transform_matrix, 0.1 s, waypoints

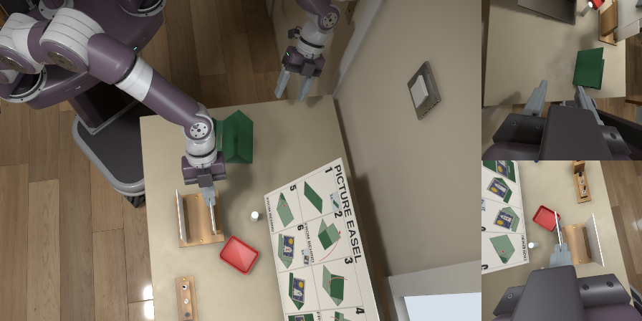R 588 -29 144, 47 -27 -84, -56 -83 -4, 1. L 508 323 123, 22 -55 -80, -64 -70 31, 56. Base. Camera 800 -161 1140, -22 24 -95, 67 74 3
right matrix: 0.687 -0.557 0.466 0.588 -0.490 -0.829 -0.267 -0.029 0.536 -0.045 -0.843 0.144; gripper: 0.001
left matrix: 0.737 -0.640 0.216 0.508 -0.447 -0.702 -0.555 0.323 0.507 0.312 -0.803 0.123; gripper: 0.056
base: 0.000 0.000 0.000

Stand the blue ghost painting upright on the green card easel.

right matrix: 0.683 -0.557 0.472 0.588 -0.492 -0.829 -0.266 -0.029 0.540 -0.051 -0.840 0.164; gripper: 0.000
left matrix: 0.742 -0.631 0.226 0.508 -0.434 -0.709 -0.556 0.322 0.511 0.315 -0.800 0.124
base: 0.000 0.000 -0.001
